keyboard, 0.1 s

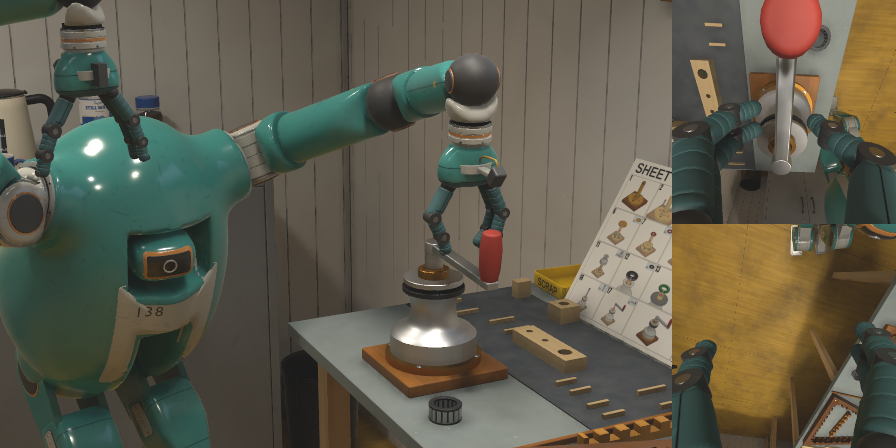R -339 288 1422, 0 100 0, 74 0 67, 126, tips 0 -75 146, 12 74 147, -12 74 147. L 177 426 1451, -2 100 7, -92 1 -38, 43, tips 0 31 146, 12 -29 147, -12 -29 147. Base. Camera 659, 0 26 96, 100 2 0

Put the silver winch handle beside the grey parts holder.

L> f7 s1
